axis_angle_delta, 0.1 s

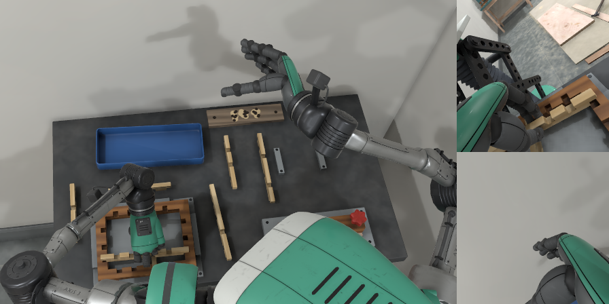R 437 125 608, 23 94 -25, 97 -25 -7, 96, tips 15 -12 123, 21 106 124, 4 106 125, -13 107 122, -28 104 102. L 276 308 55, -4 -1 -100, 96 26 -4, 8, tips 15 -35 125, 24 -57 126, 7 -59 125, -10 -43 55, -22 -42 50. Base. Camera -225 154 1459, 50 -2 -87, 7 -100 6

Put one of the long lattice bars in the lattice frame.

right position: 0.0 0.0 0.0
left position: 0.0 -0.1 -0.5; rotation: 0.14 0.27 0.95 0.8; gripper: 0.0; thumb: 0.1 -1.0 -0.3; index: -0.1 0.5 -0.2; middle: 0.0 0.4 -0.2; ring: 0.0 0.1 0.0; little: 0.1 0.0 0.0
base: 0.0 0.0 0.0
